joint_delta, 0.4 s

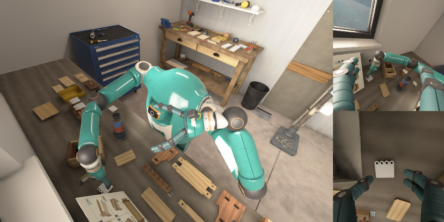R joints 92 20 -65 62 -100 91 -39, 537 28 904, 0 3 -100, 15 -99 -3, 67, tips 0 -42 146, 12 41 147, -12 41 147. L joints 48 69 29 137 -78 76 -47, 352 185 1293, 61 -74 -29, -66 -68 33, 126, tips 0 75 145, 12 -74 147, -12 -74 147. Torso joints 470. Base. Camera 593 401 1673, -57 -44 -69, -67 73 9

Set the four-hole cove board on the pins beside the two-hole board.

R495472488446500494475501t500500500i500501500m500501500 L499499500500500500499500 B500500500
